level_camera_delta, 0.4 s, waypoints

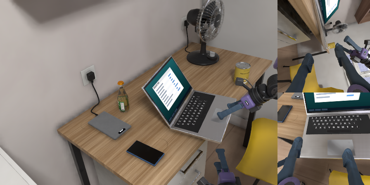R 295 651 795, -68 67 28, 58 26 77, 100. L 233 737 627, 7 0 100, 0 -100 0, 55. Camera 743, -5 56 83, 100 8 0

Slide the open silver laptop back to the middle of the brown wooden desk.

R530538484526487494500 L500500500500501500500
